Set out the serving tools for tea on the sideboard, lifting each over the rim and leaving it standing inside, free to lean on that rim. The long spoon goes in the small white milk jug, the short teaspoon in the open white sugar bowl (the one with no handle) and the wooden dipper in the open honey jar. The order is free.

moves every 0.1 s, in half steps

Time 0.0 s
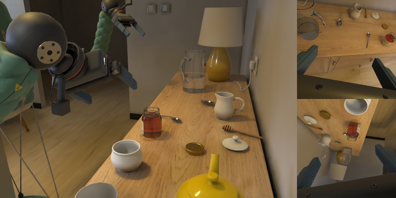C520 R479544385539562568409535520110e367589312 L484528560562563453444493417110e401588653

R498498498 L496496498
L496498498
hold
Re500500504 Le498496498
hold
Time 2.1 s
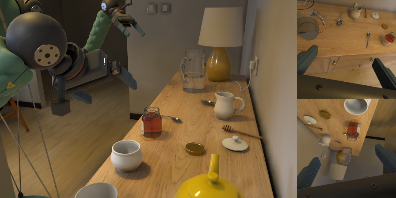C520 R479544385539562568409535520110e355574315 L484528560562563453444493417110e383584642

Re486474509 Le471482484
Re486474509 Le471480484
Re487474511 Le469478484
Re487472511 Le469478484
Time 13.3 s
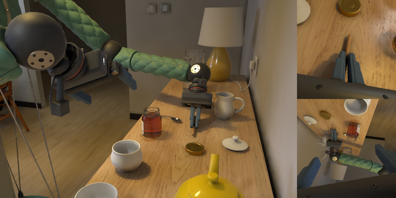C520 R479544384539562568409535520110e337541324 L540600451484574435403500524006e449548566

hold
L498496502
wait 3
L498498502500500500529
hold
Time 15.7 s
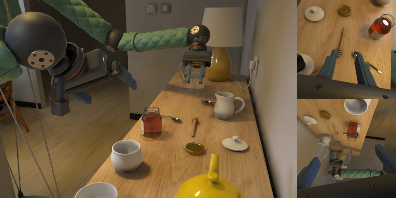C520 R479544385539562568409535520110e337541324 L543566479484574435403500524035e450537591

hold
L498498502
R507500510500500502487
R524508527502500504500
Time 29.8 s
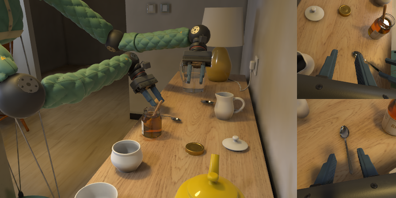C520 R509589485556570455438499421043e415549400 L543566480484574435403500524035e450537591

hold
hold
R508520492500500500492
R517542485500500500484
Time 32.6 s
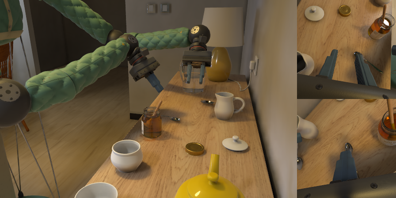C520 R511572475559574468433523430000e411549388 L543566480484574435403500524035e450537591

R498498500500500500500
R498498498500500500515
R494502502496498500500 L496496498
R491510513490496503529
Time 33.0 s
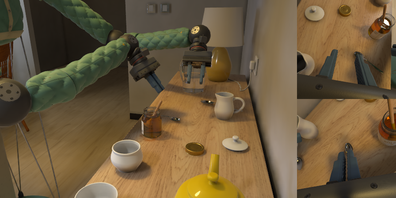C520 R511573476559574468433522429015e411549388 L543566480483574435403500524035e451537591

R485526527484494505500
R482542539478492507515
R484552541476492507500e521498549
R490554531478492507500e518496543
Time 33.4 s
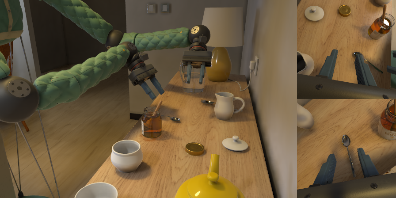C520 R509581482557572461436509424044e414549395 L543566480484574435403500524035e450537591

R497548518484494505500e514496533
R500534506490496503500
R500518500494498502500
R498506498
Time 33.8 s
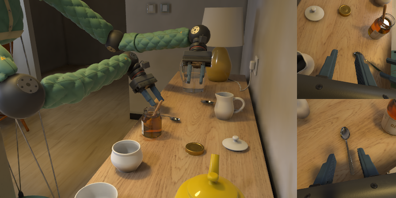C520 R509589485557570456438500421044e415549399 L543566480484574435403500524035e451537591

hold
hold
R498496500
hold
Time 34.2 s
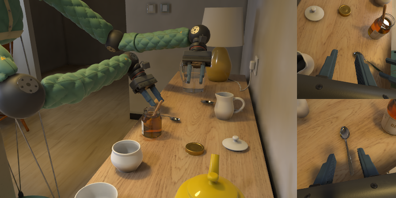C520 R509590485556570456438500421044e415549399 L543566480484574435403500524035e450537591

R500502498500500500490
R508524494
R513544487500500500487
R515546485
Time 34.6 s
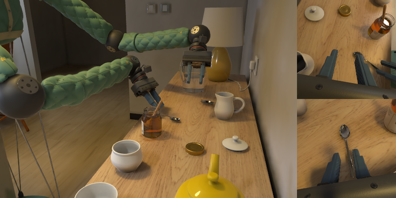C520 R511595484556570456438500421026e414550400 L543566480484574435403500524035e451537591

R511536487e503500510
R508524492e505498510
R502514494e504498508
hold
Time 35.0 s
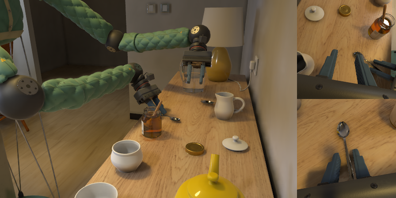C520 R513601482556570456438500421026e414550400 L543566480484574435403500524035e450537591

hold
R498496500500500500474
hold
hold
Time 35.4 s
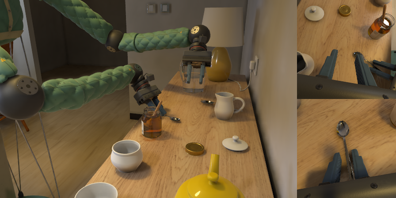C520 R513601482556570456438500421022e414550401 L543566480484574435403500524035e450537591

hold
hold
hold
R498472496504502498500
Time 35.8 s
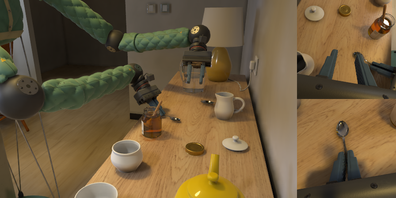C520 R513601482556570456438500421006e414550401 L543566480484574435403500524035e450537591

R496444492508502496500
R493416486516504495500e505490474
R491400480520508493500e502490466
R488392473526510491500e496492460
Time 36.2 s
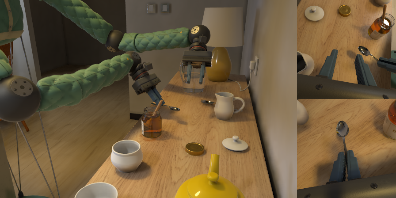C520 R512589481557572460437507423006e413549394 L543566480484574435403500524035e451537591

R486398471530512490500e486498463
R484402463531512490500e480502459
R482410459533512490500e476506461
R479418451534514492500e470510460
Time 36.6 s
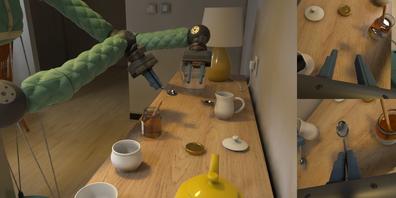C520 R510569474559575471432527432006e409550385 L543566480484574435403500524035e450537591

R479420447534514494500e468510462
R477428445534514494500e462512462
R475438441534514494500e458514462
R472444437536516496500e454516463
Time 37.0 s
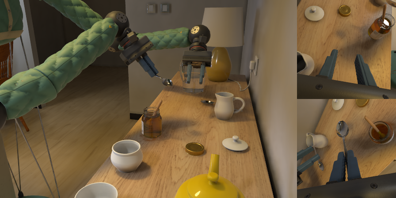C520 R505552462560578486427547450006e400553376 L543566480484574435403500524035e450537591

R470450434536516498500
R470456430536516498500
R470464428536514500500
R470476428534514502500e440516465
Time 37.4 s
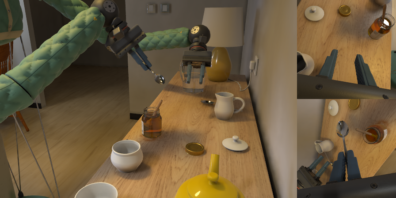C520 R500544450560580498424557470006e387557368 L543566480484574435403500524035e450537591

R470482428534516502500e438514465
R468490424534516502500e430518470
R468498426534514504500e429520476
R468508428534514506500e427518478
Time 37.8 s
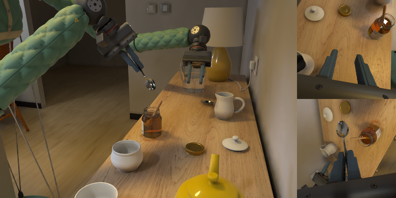C520 R493542433559580514420560496006e372561361 L543566480484574435403500524035e450537591

R470514428534516506500e427516480
R468524428535516508500
R468532428535516510500
R468542430535514510500
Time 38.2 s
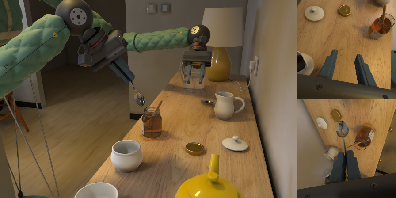C520 R488545420557578525418555516006e355565358 L543566480484574435403500524035e450537591

R470550432533514510500
R472556437527510511500
R477556447521508509500
R482548459514506505500
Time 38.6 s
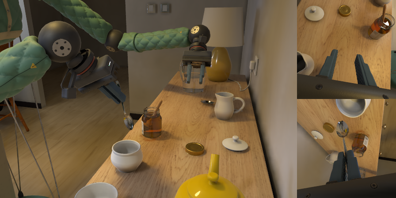C520 R482558405553575538416542535006e340567357 L543566480484574435403500524035e450537591

R489532475508504504500
R493518486
hold
hold
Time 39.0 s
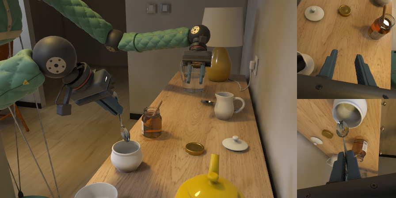C520 R480563402553575540416539538006e336568357 L543566480484574435403500524035e451537591

hold
hold
hold
hold
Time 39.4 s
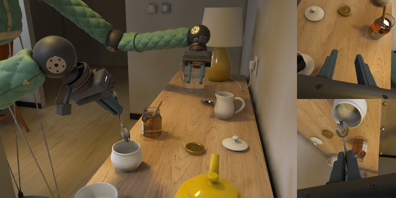C520 R480563402553575540416539538006e336568357 L543566480484574435403500524035e451537591

R496498502
hold
R498498500
hold
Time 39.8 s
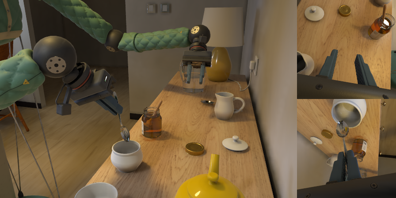C520 R480563402553575540416539538006e335568357 L543566480484574435403500524035e451537591

R498500498
R498518498e500500500
R498538498502500498500e492504504
R498552498
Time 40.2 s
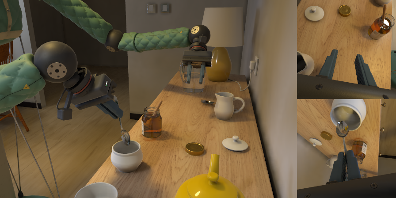C520 R480566402553575540416539538006e334568357 L543566480484574435403500524035e451537591

R498558500
R498552500
R496546500
R498532498
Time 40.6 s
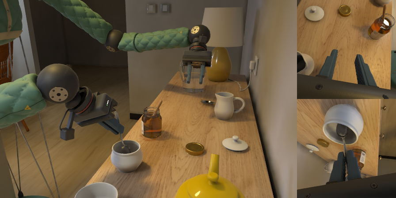C520 R480577402553574541416539538006e330570360 L543566480484574435403500524035e451537591

R498522498
R498510500
hold
hold
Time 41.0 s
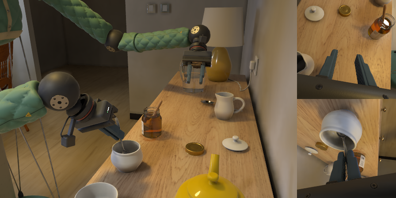C520 R480581402553574541416539538006e329570361 L543566480484574435403500524035e451537591

hold
R498498500500500500530
hold
hold
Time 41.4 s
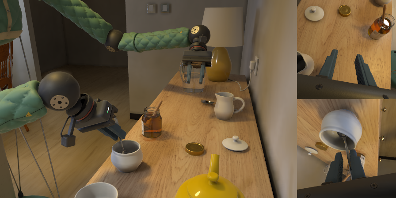C520 R480582402553574541416539538027e329570361 L543566480484574435403500524035e451537591

hold
hold
hold
R492488494
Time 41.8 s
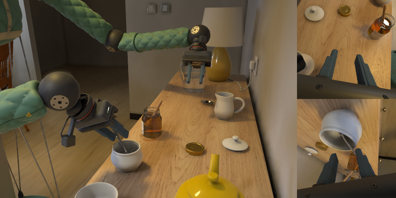C520 R480582402553574541416539538036e329570361 L543566480484574435403500524035e451537591

R481474485
R466454474
R454432463
R448418459
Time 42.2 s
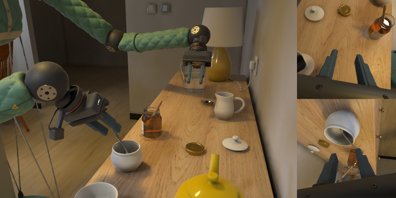C520 R476575399553574541416539538036e325568356 L543566480483574435403500524035e451537591

R445416455
R447416457e479466449
R449416457
R454422461
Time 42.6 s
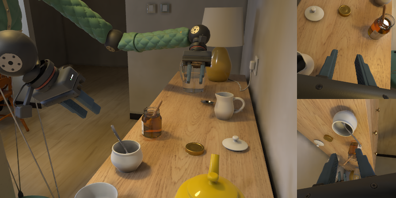C520 R464556389553574541416539538036e318561346 L543566480484574435403500524035e451537591

R460434468
R475456479
R487478491
hold
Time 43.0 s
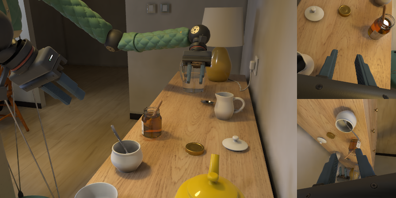C520 R459547383553574541416539538036e315557341 L543566479484574435403500524035e451537590

hold
hold
hold
L506482506504494504503
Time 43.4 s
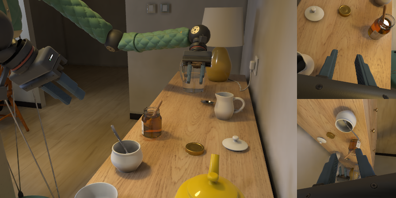C520 R459547384553574541416539538036e315557341 L543566479484574435403500524035e451537590

L517466513510486507500
L529452520519478509500
R498498500 L535452524523472511503
L540454526523470511500
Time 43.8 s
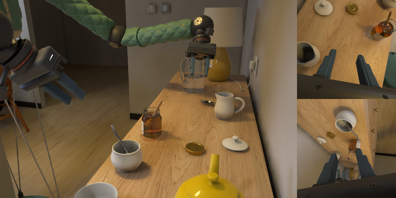C520 R459547384553574541416539538036e315557341 L549558483488580441401492510041e456531591

L540462528523468511500
L542474528523468511500
L544484530521468511503
L546492529521466509500
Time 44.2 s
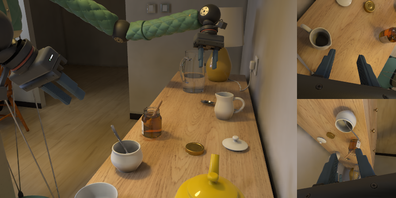C520 R459547384553574541416539538036e315557341 L558553488493588452402484485044e462524590

L544502530520466507500
L544512530520464505500e522488469
L544520530520464503500
L542532528520464503500
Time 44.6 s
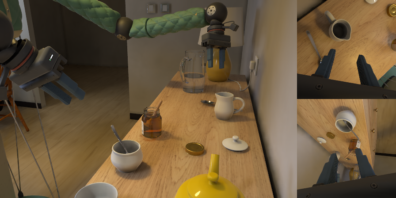C520 R459547384553574541416539538036e315557341 L566555494498593463409483462044e465521587

L540542528518464503500
L540552528518464501500
L540560528518464499500
L535572524518464499500
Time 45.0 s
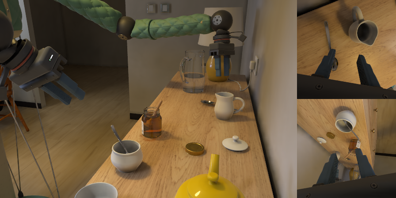C520 R459547384553574541416539538036e315557341 L576566500505597477424489436044e467520582

L533580522516464499500
L529578520514466497500
L523570517512472495500e505518450
L515556511510478495500
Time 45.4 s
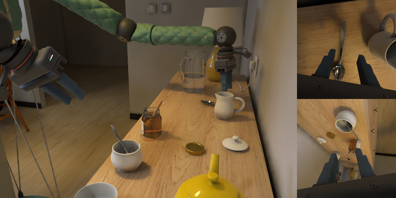C520 R459547384553574541416539538036e315557341 L583583504510599489442497419044e468523575

L506540508506486498500
L502520504504492498500
hold
hold
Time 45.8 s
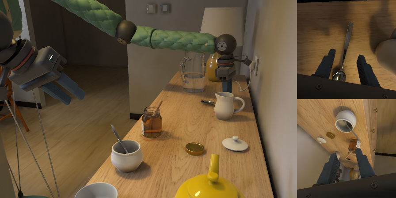C520 R459547383553574541416539538036e315557341 L584589505512599493447500415044e468525573

L498496502
hold
hold
L498496500
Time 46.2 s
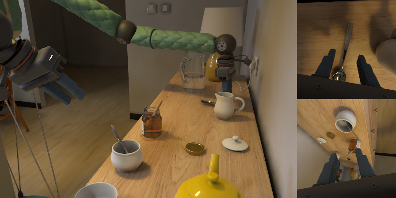C520 R459547383553574541416539538036e315557341 L584589505512599493447500415044e468525573

hold
hold
L500526500498500500490
L504554500498500500482
